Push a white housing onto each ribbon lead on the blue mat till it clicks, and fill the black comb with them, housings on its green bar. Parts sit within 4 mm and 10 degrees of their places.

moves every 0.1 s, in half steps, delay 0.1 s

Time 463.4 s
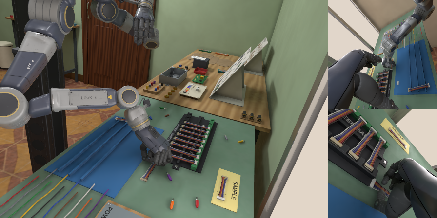C525 R507622398499600491594498465006t518532607i518562608m507545569r490541563l479539557e410574381 L479542485501597474495526597096t515512623i521394624m504394625r487393622l472396602e489553578

R497500497509500495500m500500502r500500502l500500502
Rm500500502
Rr500500502
hold
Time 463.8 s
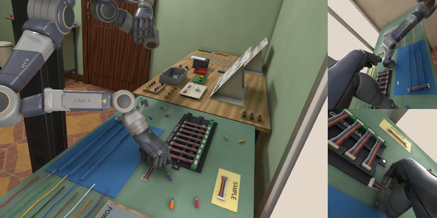C525 R507622398502600499594498465005t518533607i518562608m506544574r490541565l478539559e407573381 L479542485501597474495526597096t515512623i521394624m504394625r487393622l472396602e489553578

Rt500504500i500496500
Ri500495500
Rt500504500i500495500
Rt500498499i500499499
R497502500t501506495i502492495m500500498r500500498l501500499
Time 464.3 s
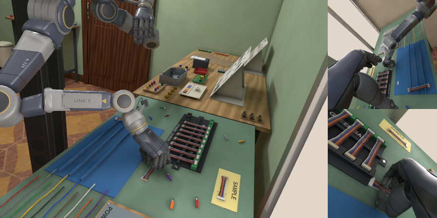C525 R507622398502600499594498465002t518535607i518559609m506543574r490541566l478539559e407573381 L479542485501597474495526597096t515512623i521394624m504394625r487393622l472396602e489553578

R497504500t502514491i503485490m500500497r500500497l501500497
R499504502t502520488i504482488m500500497
R499506502m500500497r500500497l500500497
R499508502t502520488i503481488m500500497r500500497
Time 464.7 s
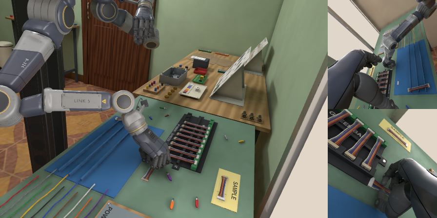C525 R507623398502600499594498465002t518534606i519558608m506544572r490541564l479539557e407573381 L479542485501597474495526597096t515512623i521394624m504394625r487393622l472396602e489553578

Rm500500497r500500497l500500498
R498506499m500500497r500500497l501501498
hold
Ri504481487m500500497r500501497l500501498
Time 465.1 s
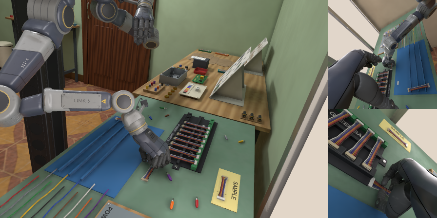C525 R507623398502600499594498465002t517534606i519558608m506544567r490541560l479540554e407573381 L479542485501597474495526597096t515512623i521394624m504394625r487393622l472396602e489553578

hold
Rm500500497l500501498
Rm500501498r499501498
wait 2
R500506503
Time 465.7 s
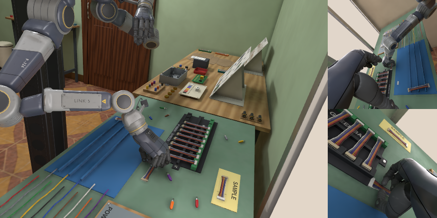C525 R507623398502600499594498465002t517534606i518558608m506544563r490542556l479541551e407573381 L479542485501597474495526597096t515512623i521394624m504394625r487393622l472396602e489553578

R501506506
R501506508
R502506510
R503506513
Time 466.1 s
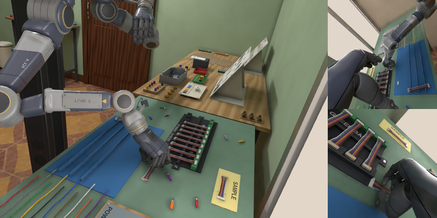C525 R507623398502600499593498464002t517534606i518559608m506545563r490542556l479541551e407573381 L479542484501597474495526597096t515512623i521394624m504394625r487393622l472396602e489553578

R503506515
R504506517
R505506519
R505506519
